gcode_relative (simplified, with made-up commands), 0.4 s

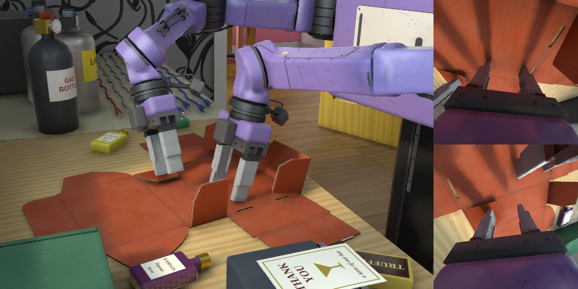R 571 -86 766, -2 41 -91, 0 91 41, 50. L 499 3 748, 27 0 -96, 0 100 0, 60. Base. Camera 910 651 1119, -48 -80 -36, -86 51 0

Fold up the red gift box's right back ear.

T1 G91 G1 X4.9 Y-39.7 Z23.3 A-13.3 B8.8 C1.1 S46.1
T2 G91 G1 X0.0 Y0.0 Z0.0 A0.0 B0.0 C0.0 S60.1
